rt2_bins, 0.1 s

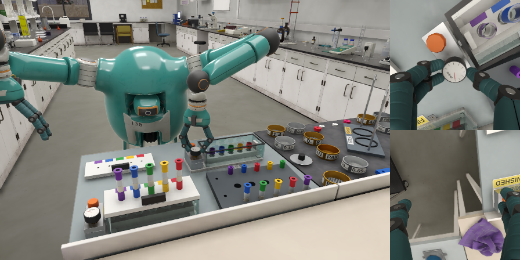R 553 -315 237, 1 0 -100, 0 100 0, 126, tips 0 -75 146, 12 74 147, -12 74 147. L 415 171 90, -2 -2 -100, 45 89 -3, 31, tips 0 25 146, 12 -23 147, -12 -23 147. Camera 1217 45 527, -90 14 -41, 15 99 1

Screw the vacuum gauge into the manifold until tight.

0 128 128 128 128 128 128 0 128 128 128 128 128 128 128 128 128 128 127 128 127 128 84 224 128 125 127 128 130 128 128 130 127
